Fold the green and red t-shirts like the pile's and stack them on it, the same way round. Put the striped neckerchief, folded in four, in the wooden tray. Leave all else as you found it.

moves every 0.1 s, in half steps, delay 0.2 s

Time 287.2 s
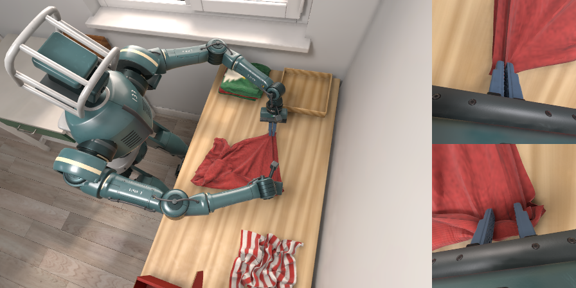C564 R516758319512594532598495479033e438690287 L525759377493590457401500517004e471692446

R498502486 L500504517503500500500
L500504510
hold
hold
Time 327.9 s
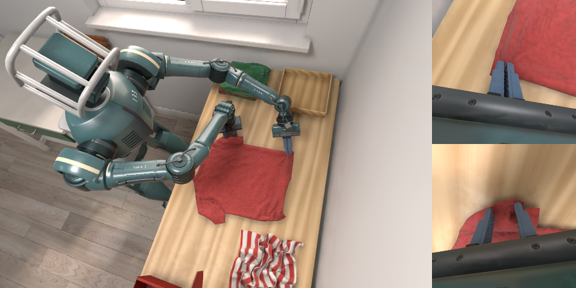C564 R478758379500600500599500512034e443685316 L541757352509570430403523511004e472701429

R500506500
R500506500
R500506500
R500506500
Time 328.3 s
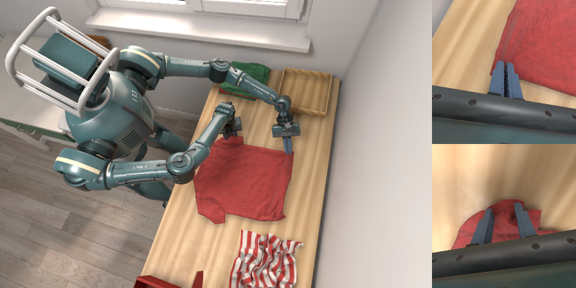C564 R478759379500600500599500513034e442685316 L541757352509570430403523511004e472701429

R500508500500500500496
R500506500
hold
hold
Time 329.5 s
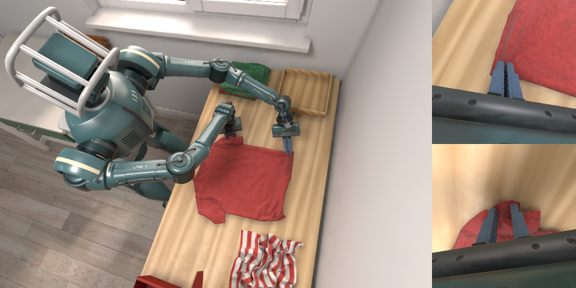C564 R478760379500600500599500512022e442686316 L540757352509570430403524511004e472701429

R500504497500500500497
hold
R500506500499500502492
R500506500499500502492
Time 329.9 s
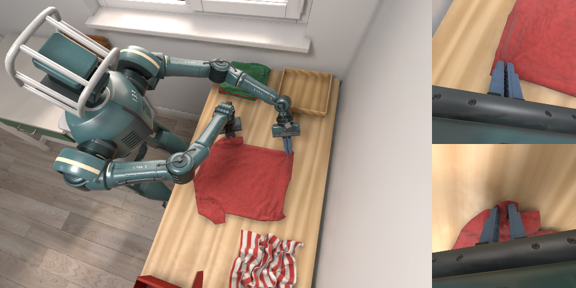C564 R478760379500600500599500512016e442686316 L540757352509570430403524511004e472701429

hold
R498506499500500500495
hold
hold
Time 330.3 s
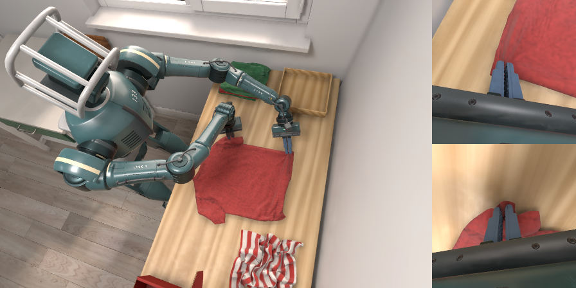C564 R478760379500600500599500512004e442686316 L540757352509570430403524511004e472701429

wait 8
R498498499503498500500 L500498500504498498500
R497488498504496498500 L500494497508496496500
R494474498505492496500 L499488494513496492500
R492464497506490495500 L499486494515494489500
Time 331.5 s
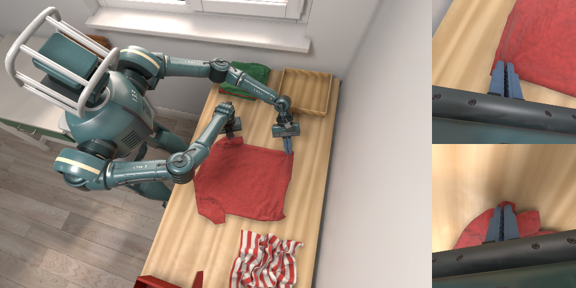C564 R478760379500600501599500513003e442686316 L541757352510571430403524510004e472701429

R491460496507488493500 L497484493518492488500
R490458493507488493500 L496486492521492488500
R491460492507488493500 L499486492524492487500
R491466492508488491500 L499486492525492486500
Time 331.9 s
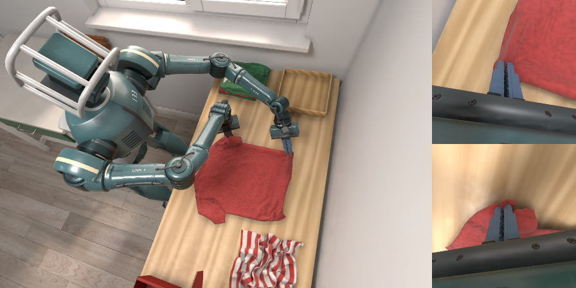C564 R476753378504600505598495520003e443681310 L540754351519577439405530509004e473696432

R492470490510488490500 L498488489523494484500
R493474485511488491500 L495490489521496483500e511464484
R494476481514490490500 L496490488523496482500e509468480
R494478481514490490500 L498490486523498482500
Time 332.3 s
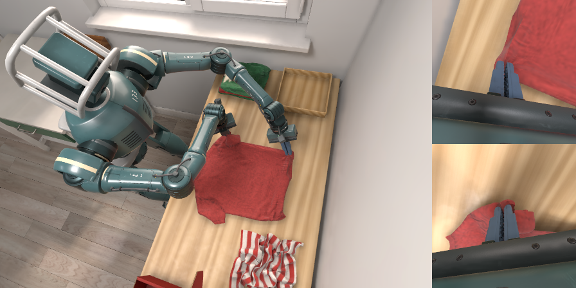C564 R474745377510599512595487528003e443677301 L540751349530584455408539510004e476690431

R492478477514490490500 L498490486524498483500
R493480475514490490500 L496490488524498483500
R491482472515490489500 L498490486524498480500
R491484472515490489500 L498492486524498480500
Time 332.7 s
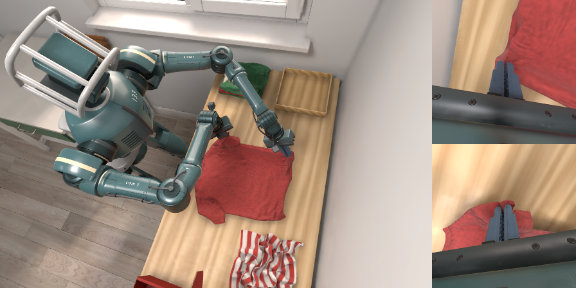C564 R472740372516596523592477533003e441675290 L539749346542585469414548516004e477684426

R489484470514490490500 L496494485523500482500
R490486469514490490500 L496494485523500482500
R490490469515490489500 L498496486523498482500
R490494469515490489500 L499496484523498482500
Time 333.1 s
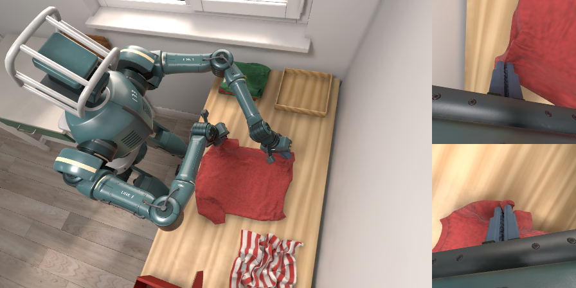C564 R470736366522591534587466536003e436676277 L538747343554582484421557524004e478681418

R492498470517492490500 L498498486524500483500
R491500472517492490500 L498498486526500484500
R490504469518494488500 L498500486526500487500
R490506469521494488500 L498502486527502489500
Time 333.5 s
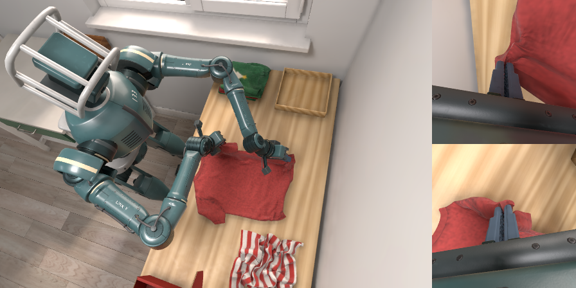C564 R468734360526585546581454537003e429678264 L537747340565576498429562534004e477680409

R490510469522494486500 L498504486528502491500
R490512469522496486500 L496502485528502491500
R490514469521496488500 L496504485528502488500
R490516469521494488500 L498504486528504488500
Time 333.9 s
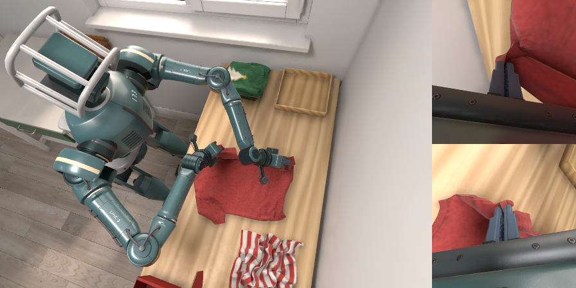C564 R466735353532574559574442533003e418684253 L537747337572569512435560547004e475681397

R490518469521494488500 L498506486527502489500
R488520468522494489500 L498506486527502489500
R489520470520496489500e463500479 L496506488524502490500
R493518475517496490500e470502484 L497504491520502492500
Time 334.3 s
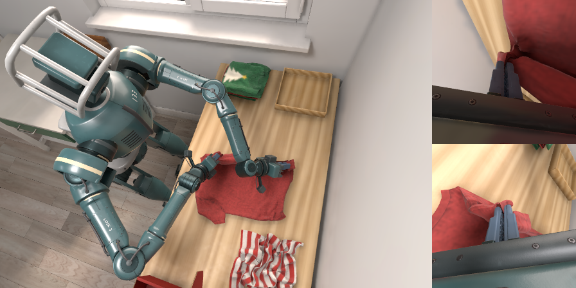C564 R464739346536560571567430525003e406689245 L536748334577559524440554560003e470684386

R495514482510498492500e472516491 L499504492515502493500
R498512486506498495500e475524494 L499502494509502497500
R497506493 L500502497506500499500
hold
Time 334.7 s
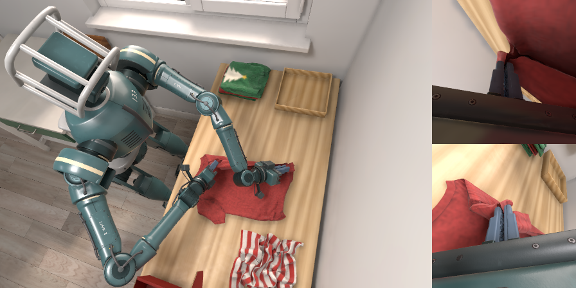C564 R462742341539549578562423518003e399690242 L535749332581550531444548568003e464689378

hold
hold
hold
hold
hold
